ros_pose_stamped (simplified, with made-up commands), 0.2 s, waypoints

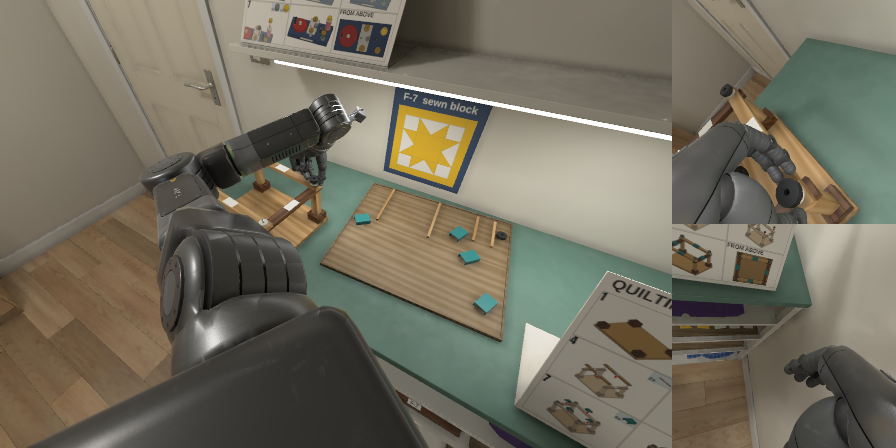R 278 -376 204, -25 4 -97, 95 -16 -26, 96, tips 15 -12 123, 21 106 124, 4 106 125, -13 107 122, -28 104 102. L 263 638 171, 2 -6 -100, 22 -97 7, 33, tips 15 -23 124, 24 -70 126, 6 -71 125, -10 -40 66, -21 -39 60. Base. Head 62 46. Camera 30 72 617, 32 61 -72, 88 -47 0
right_pose: {position: {x: 0.2779, y: -0.3760, z: 0.2038}, orientation: {x: -0.758, y: -0.640, z: 0.083, w: 0.099}}
right_gripper: {position: 0.0960}
right_thumb: {thumb_x: 0.0150, thumb_y: -0.0121, thumb_z: 0.1231}
right_index: {index_x: 0.0211, index_y: 0.1057, index_z: 0.1242}
right_middle: {middle_x: 0.0040, middle_y: 0.1063, middle_z: 0.1253}
right_ring: {ring_x: -0.0125, ring_y: 0.1067, ring_z: 0.1216}
right_little: {little_x: -0.0281, little_y: 0.1044, little_z: 0.1022}
left_pose: {position: {x: 0.2626, y: 0.6384, z: 0.1713}, orientation: {x: 0.993, y: 0.109, z: 0.008, w: 0.032}}
left_gripper: {position: 0.0325}
left_thumb: {thumb_x: 0.0154, thumb_y: -0.0230, thumb_z: 0.1245}
left_index: {index_x: 0.0238, index_y: -0.0704, index_z: 0.1258}
left_middle: {middle_x: 0.0061, middle_y: -0.0706, middle_z: 0.1254}
left_ring: {ring_x: -0.0097, ring_y: -0.0400, ring_z: 0.0661}
left_little: {little_x: -0.0214, little_y: -0.0388, little_z: 0.0596}
base: {forward: 0.0000, left: 0.0000, turn_left: 0.000}
head: {pan: 1.082, tilt: 0.800}

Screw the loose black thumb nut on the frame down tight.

right_pose: {position: {x: 0.2770, y: -0.3760, z: 0.2040}, orientation: {x: -0.758, y: -0.640, z: 0.083, w: 0.099}}
left_pose: {position: {x: 0.2614, y: 0.6389, z: 0.1705}, orientation: {x: 0.993, y: 0.116, z: 0.006, w: 0.031}}
left_thumb: {thumb_x: 0.0155, thumb_y: -0.0228, thumb_z: 0.1245}
left_index: {index_x: 0.0238, index_y: -0.0703, index_z: 0.1258}
left_middle: {middle_x: 0.0061, middle_y: -0.0706, middle_z: 0.1253}
left_ring: {ring_x: -0.0098, ring_y: -0.0399, ring_z: 0.0658}
left_little: {little_x: -0.0211, little_y: -0.0389, little_z: 0.0592}
base: {forward: 0.0000, left: 0.0001, turn_left: 0.000}
